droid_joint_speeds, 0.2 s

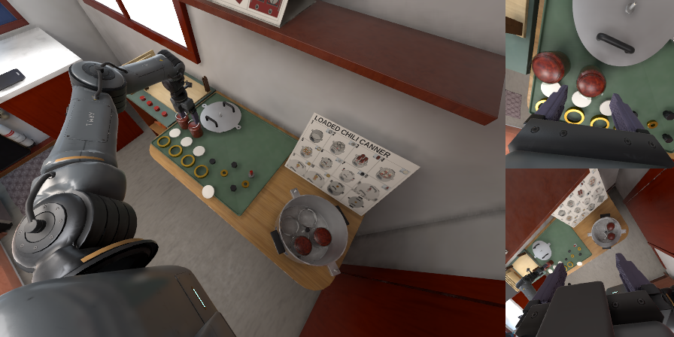R joints 152 2 -137 52 74 111 -53, 450 -13 747, 16 11 -98, -31 -94 -16, 94. L joints 96 70 -129 50 -65 22 -86, 395 726 133, 0 0 -100, 33 -94 0, 78. Torso joints 766. Base. Head 47 63. Camera 203 46 790, 31 33 -89, 73 -68 0

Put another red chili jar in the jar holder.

[0.00, 0.00, 0.00, 0.00, 0.00, 0.00, 0.00, 0.00, -0.18, -0.05, 0.03, -0.03, 0.14, 0.05, 0.08, 0.17, -0.001, 0.000, 0.000, 0.00, 0.00, 0.00]
